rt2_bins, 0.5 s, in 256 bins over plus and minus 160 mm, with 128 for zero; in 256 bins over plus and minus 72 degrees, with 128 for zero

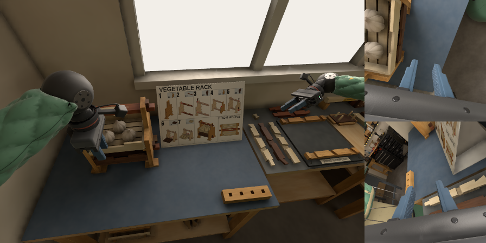R 778 -300 211, -18 88 -43, 86 -6 -50, 40. L 651 450 288, 1 0 -100, -100 7 -1, 28. Camera 327 294 711, 67 -17 -72, -22 -98 2

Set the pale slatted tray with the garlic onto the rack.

1 128 128 128 128 128 128 163 128 128 128 128 128 128 189
